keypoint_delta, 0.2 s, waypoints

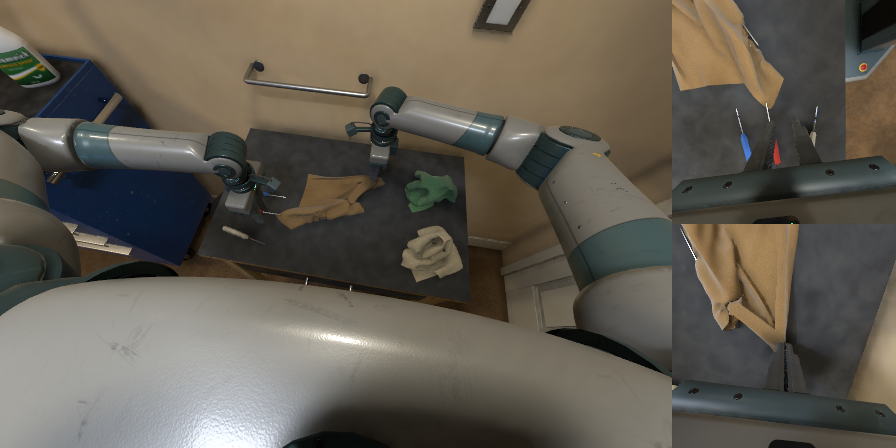R 123 665 475, 1 100 0, 18 0 98, 2. L -214 644 323, 0 100 1, -17 1 -99, 29. Base. Camera 1470, 0 91 41, 100 0 0

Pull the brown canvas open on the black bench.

R500500500499500495501500504 L528495485501499499501499499 B500500500
